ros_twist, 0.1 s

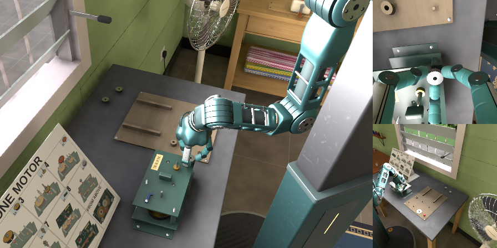R 152 272 96, 0 -1 -100, -96 -28 1, 25, tips 0 -21 152, 18 10 153, -17 10 152. Base. Camera -434 617 892, 63 -34 -70, -40 -91 9

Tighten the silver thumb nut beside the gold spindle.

twist: {linear: {x: -0.001, y: 0.001, z: 0.005}, angular: {x: 0.06, y: 0.03, z: 2.01}}
gripper: {position: 0.029}
thumb: {thumb_x: 0.000, thumb_y: 0.000, thumb_z: 0.000}
index: {index_x: 0.005, index_y: 0.003, index_z: -0.009}
middle: {middle_x: 0.000, middle_y: 0.000, middle_z: 0.000}
cmd_vel: {linear: {x: 0.000, y: 0.000}, angular: {z: 0.00}}
